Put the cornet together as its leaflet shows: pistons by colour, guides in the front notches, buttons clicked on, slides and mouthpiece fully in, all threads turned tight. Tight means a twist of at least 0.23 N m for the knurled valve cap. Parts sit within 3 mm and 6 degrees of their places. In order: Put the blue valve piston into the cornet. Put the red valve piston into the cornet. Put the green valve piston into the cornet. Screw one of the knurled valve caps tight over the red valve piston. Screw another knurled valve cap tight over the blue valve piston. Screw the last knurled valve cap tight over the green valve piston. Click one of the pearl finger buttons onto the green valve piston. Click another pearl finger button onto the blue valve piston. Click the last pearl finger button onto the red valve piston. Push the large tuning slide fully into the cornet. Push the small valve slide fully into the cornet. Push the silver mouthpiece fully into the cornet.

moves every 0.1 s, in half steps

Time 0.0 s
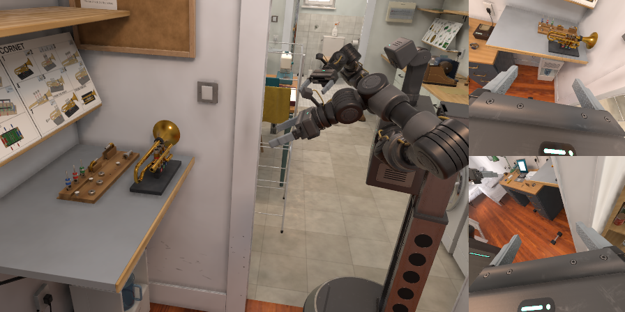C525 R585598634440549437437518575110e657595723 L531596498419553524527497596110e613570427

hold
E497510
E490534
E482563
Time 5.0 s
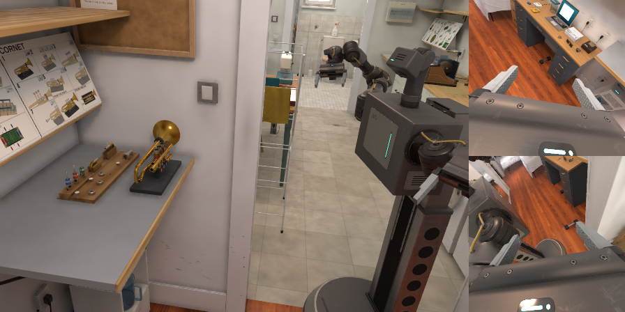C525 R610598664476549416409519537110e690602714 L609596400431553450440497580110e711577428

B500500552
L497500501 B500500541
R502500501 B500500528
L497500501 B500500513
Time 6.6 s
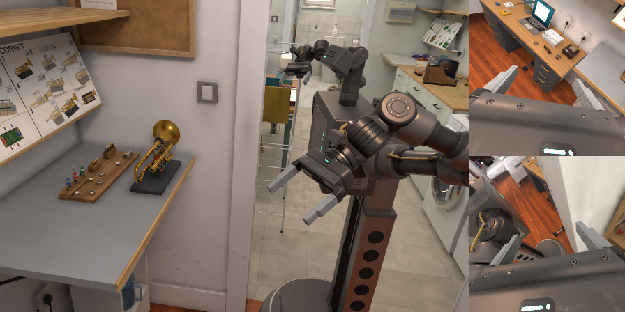C525 R569598669463549421416519551110e653602706 L523596409424553462454498589110e637575419

R506500502 L506498502 B551498467
B541499474
B530499480
L509498498 B518499489
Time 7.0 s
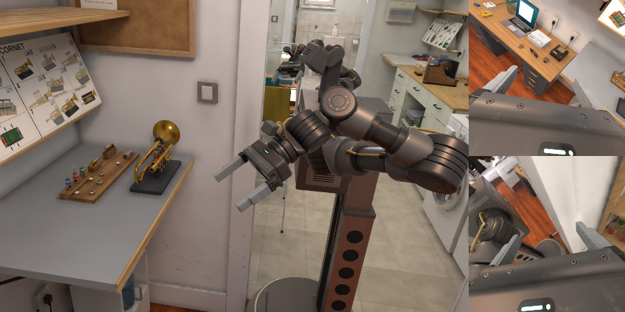C525 R560598673457549424420519557110e647602704 L496596417422553467460498592110e607575419

B507500494
R506498499 B501500493
B499500484
B500500471
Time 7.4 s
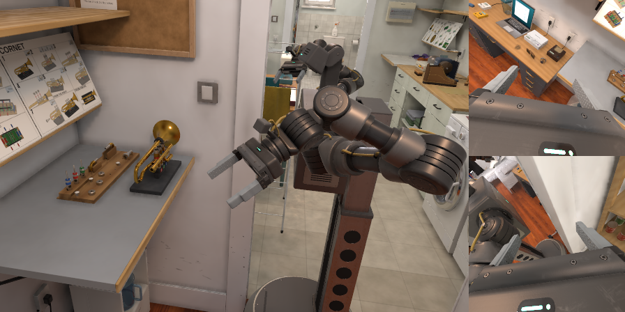C525 R564598674455549426422518560110e649601703 L493595420421553470463497593110e602576419

B500500461
R498500502 L494502503 B500500451
B500500443
B500500436
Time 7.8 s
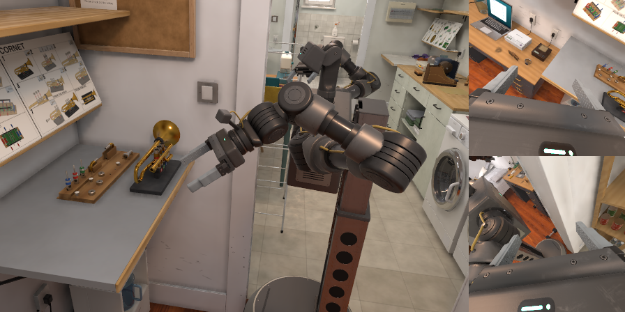C525 R581598678444549433432519571110e667601694 L472596437417553482477497597110e583575420

L502498500 B500500430
R500500500 B500500425
L498500502 B500500420
B500500418
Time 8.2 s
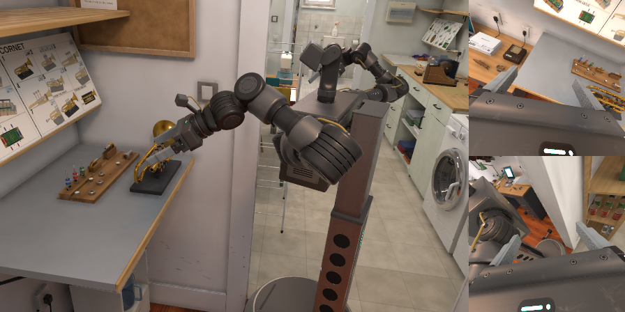C525 R606598678431549447449519584110e694601676 L447596468415553501499497600110e552575426

R502500500 B500500417
B500500416
B500499419
B500499422
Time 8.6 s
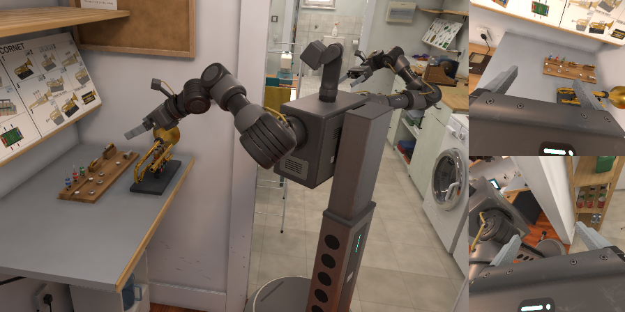C525 R634598672420549465470518594110e718601648 L429596506418553521523498597110e520575441

B500499427
B500499433
B500499440
B500499448
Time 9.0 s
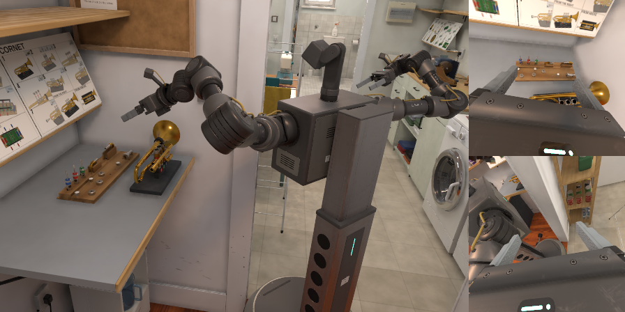C525 R654598663415549481489518598110e732601623 L421596539423553536541498591110e498575458

R498500501 L499500498 B499499456
L500500497 B499499467
B500499476
R499500499 B500499487
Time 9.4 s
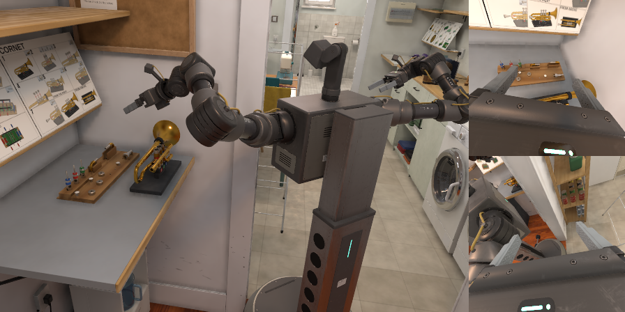C525 R663598657414549489498518598110e738601608 L420596555427553543549498587110e487575469

R497500503 L499500499
hold
hold
hold
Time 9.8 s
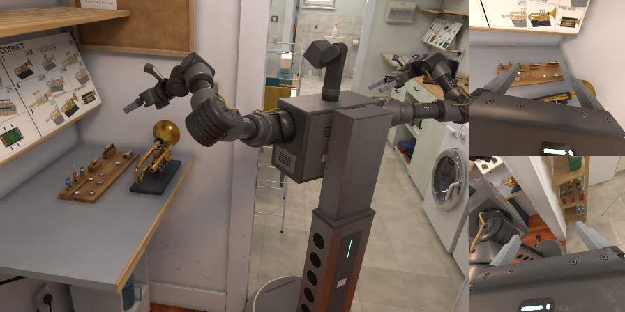C525 R662598657414549489498518598110e738601607 L419596554427553543549498587110e487576469

hold
hold
B500500500 E508495
E532482
E566464
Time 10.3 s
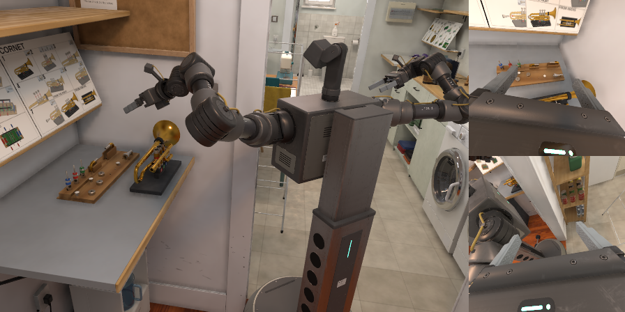C525 R662598657414549489498518598110e738601607 L419596554427553543549498587110e487576469

E598447
E617437
E616438
E596449
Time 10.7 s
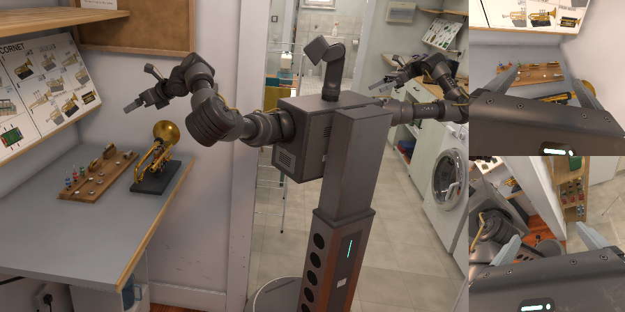C525 R662598657414549489498518598110e738601607 L419596554427553543549498587110e487576469

E561468
hold
hold
hold
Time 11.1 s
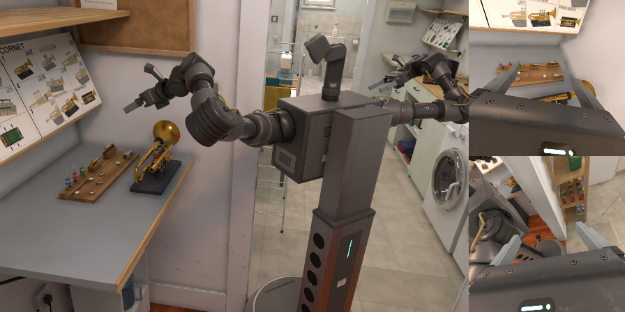C525 R662598657414549489498518598110e738601607 L419596554427553543549498587110e487576469

hold
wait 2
L473512488498496496460
L444526474498490494460
L417544463497486492460
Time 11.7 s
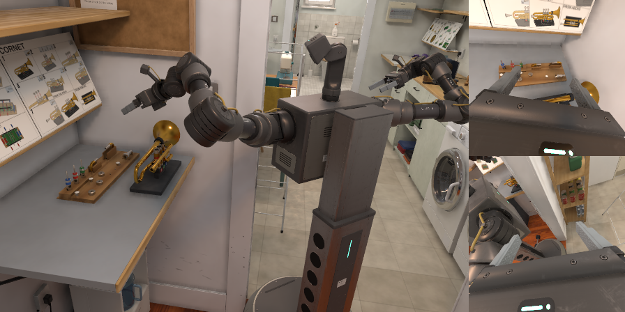C525 R663598658414549489498518598110e738601607 L415597552427555540547497588092e485577470

L405556458497486492460
L403562456495486490469
L405562456495486490500
L407564456495486492500
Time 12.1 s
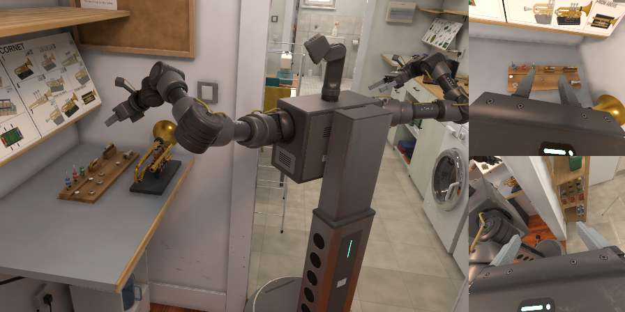C525 R662598657414549489498518598110e738601607 L397609544427561533539497592046e478582472

L407564458496486494500
L407568456495486492500
L407570456495486492500
L409570458495486492500
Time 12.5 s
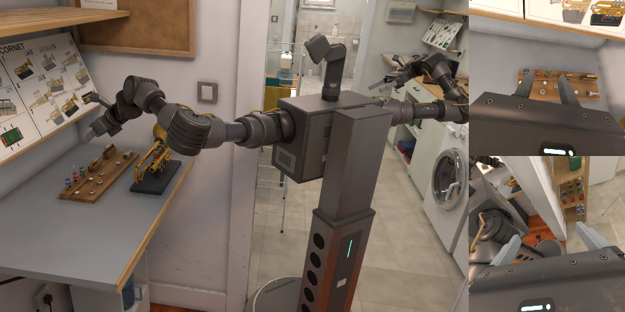C525 R662598657414549489498518598110e738601607 L379621536428565525531497595046e471586476

L411572460496486494500
L419570463496486494500
L430570467496484494500
L450564475496486494500
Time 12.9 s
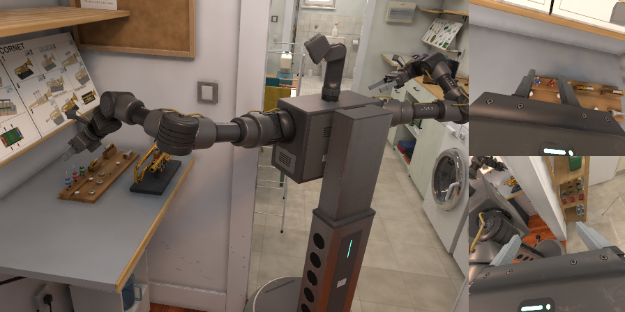C525 R662598657414549489498518598110e738601607 L364635529430569517522499598046e463590482

L469556484496490496500
L487534493498494498500
hold
hold
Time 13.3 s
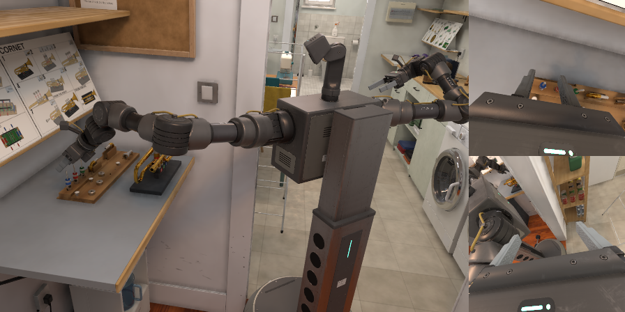C525 R662598657414549489498518598110e738601607 L360643527430571512517500599046e460592485

L500498500
hold
hold
hold
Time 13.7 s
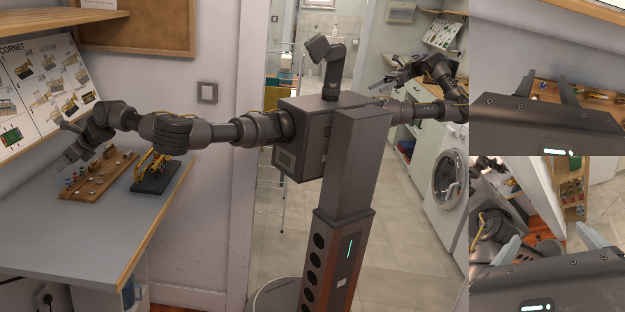C525 R662598657414549489498518598110e738601607 L360643527430571512517500599046e460592485

hold
L502516500500500500482
L502532500
L502540500
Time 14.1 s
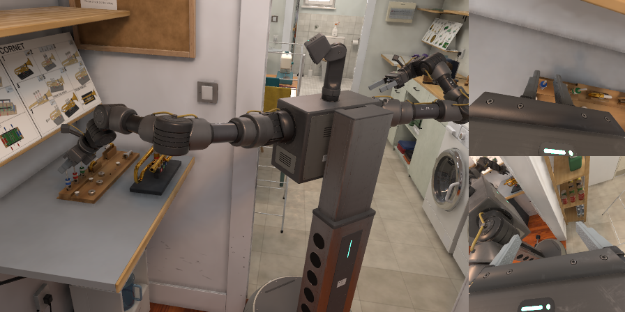C525 R663598658414549489498518598110e738601607 L360646527430571512517500599028e460593485

L500536498
L500528498e500510498
L500520500e500512498
hold
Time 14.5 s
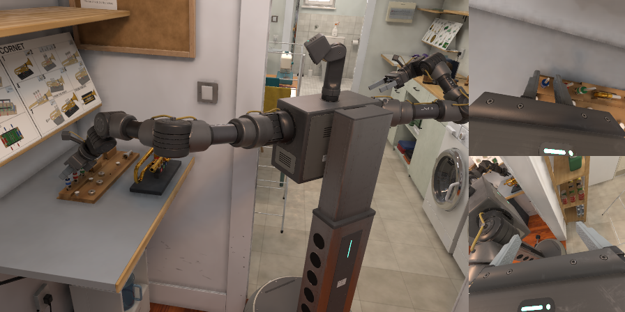C525 R662598657414549489498518598110e738601607 L360651527430571512517500599028e460594485

hold
hold
L502500500500500500472
hold
hold
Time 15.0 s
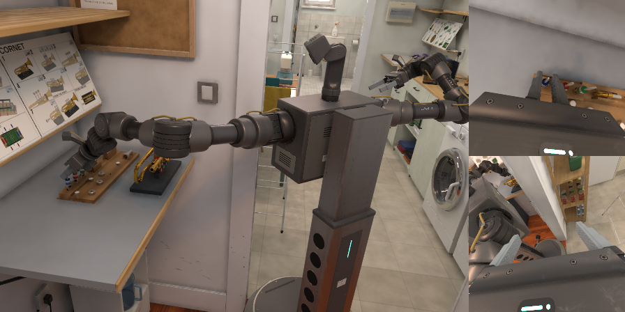C525 R662598657414549489498518598110e738601607 L360652527430571512517500599011e460595485

hold
hold
hold
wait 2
L500468500
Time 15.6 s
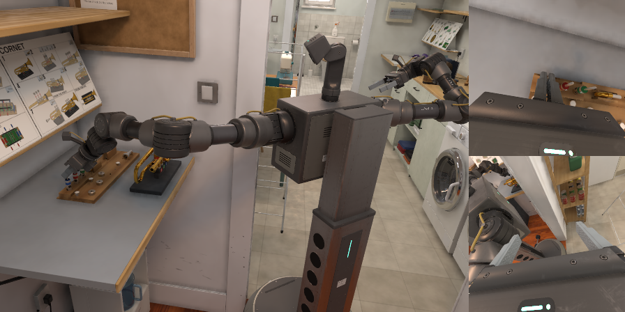C525 R662598657414549489498518598110e738601607 L360652527430571512517500599004e460595485

L504438504500502500500
L525422516498514496500
L552430533496526494500
L575438549498534494500
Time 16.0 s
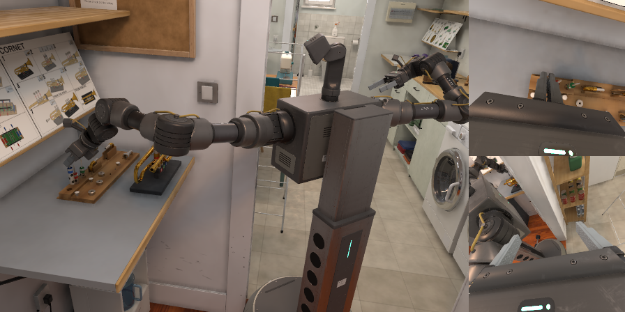C525 R662598657414549489498518598110e738601607 L364639530433572517525501597004e462591483

L588446554498536494500
L594450560498538494500e528484476
L596454562498538494500
L598456564500538496500
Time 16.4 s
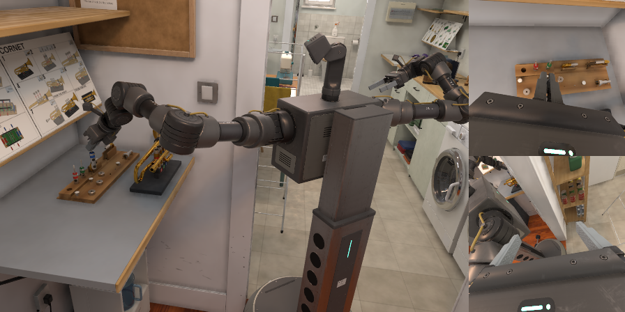C525 R662598657414549489498518598110e738601607 L382629541441575530547501588004e467587479

L598460562502538496500
L600460563502538498500
L602460563502538498500
L602464563502538500500
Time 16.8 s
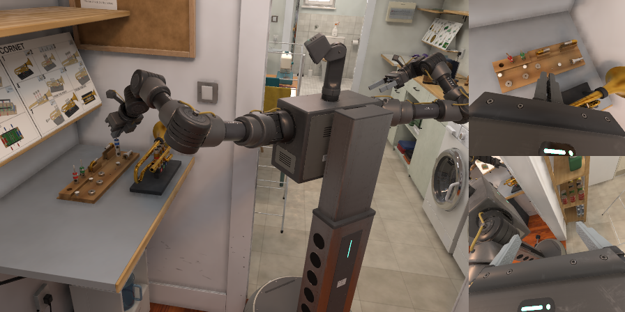C525 R662598657414549489498518598110e738601607 L400622552451575544567500574004e472585476

L602466563502538500500e509502491
L603468565504538500500
L603472565504538502500
L600478563506538502500
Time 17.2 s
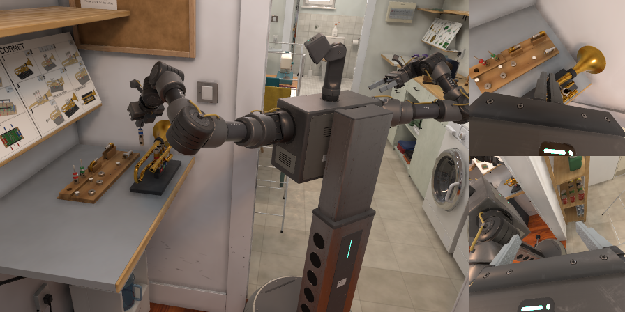C525 R662598657414549489498518598110e738601607 L420616564462574556583500556004e473585475

L592488558506536504500
L567506542506530502500
L542522527506524502500
L519520513504516500500
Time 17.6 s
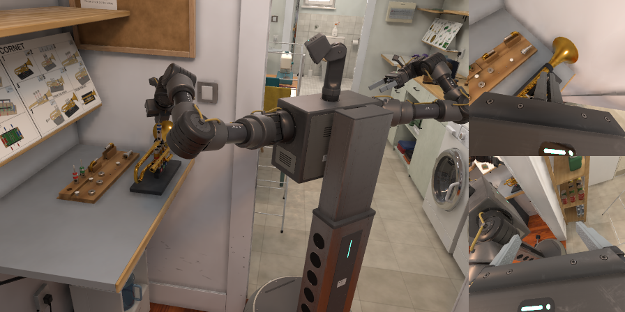C525 R663598658414549489498519598110e738601607 L433616573473571565592500539004e473588473

L506510506
hold
hold
hold
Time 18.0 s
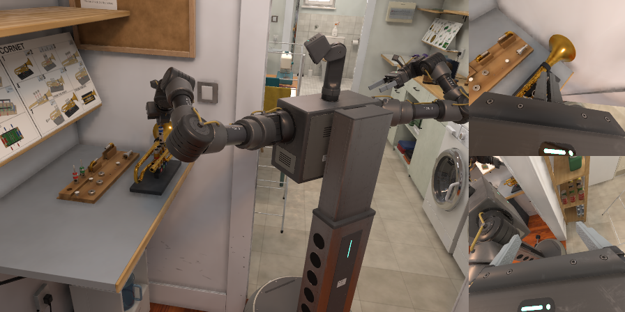C525 R662598658414549489498519598110e738601607 L434617573475571566593500536004e473589473

hold
hold
L500506500
L500512500500498502500
L502516500
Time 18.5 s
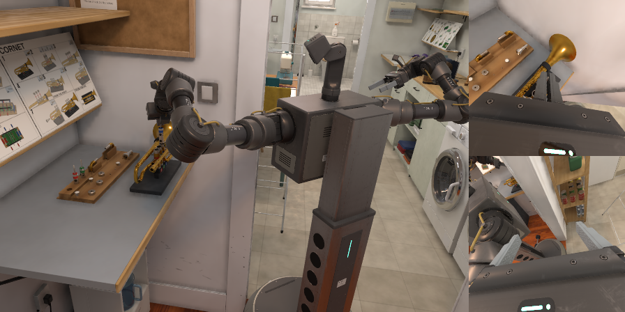C525 R662598657414549489498518598110e738601607 L434618573474571566593500536004e473590473

L502514500
L500510500
hold
hold
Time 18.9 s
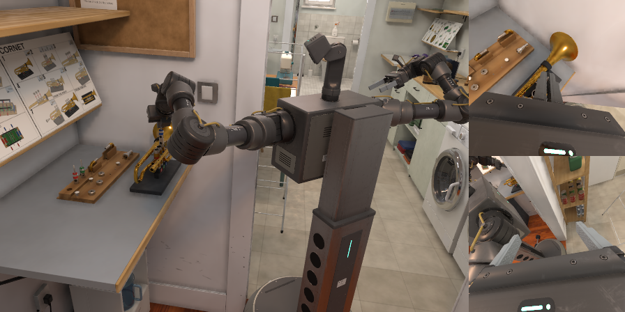C525 R662598657414549489498518598110e738601607 L434620573474570566593500537004e474590472

hold
L500524500
L500548500
L500560500
